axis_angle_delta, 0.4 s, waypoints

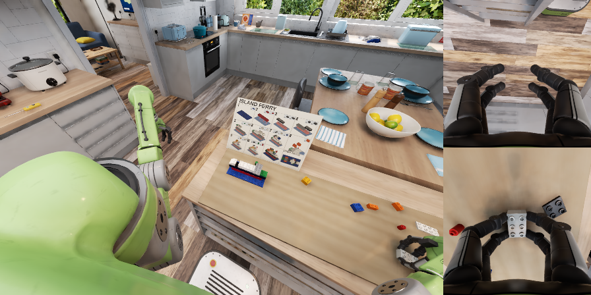R 458 -524 32, 0 0 -100, -99 15 0, 25, tips 18 -21 146, 18 21 146, -18 21 146, -18 -21 146. L 405 528 146, 0 0 -100, -100 -4 0, 43, tips 18 30 146, 18 -29 146, -18 -30 146, -18 30 147. Base. Camera 103 36 682, 59 31 -75, 46 -89 0

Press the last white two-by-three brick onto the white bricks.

right position: 0.1 0.2 0.7; rotation: 0.75 -0.13 -0.65 0.2; gripper: 1.0; thumb: 0.0 2.5 -1.1; index: 0.0 -3.7 -1.9; middle: 0.0 -3.7 -1.9; ring: 0.0 3.7 -1.9
left position: 0.0 0.0 0.0; gripper: 4.4; thumb: 0.0 0.0 0.0; index: 0.0 0.0 0.0; middle: 0.0 0.1 0.0; ring: 0.0 0.1 0.0
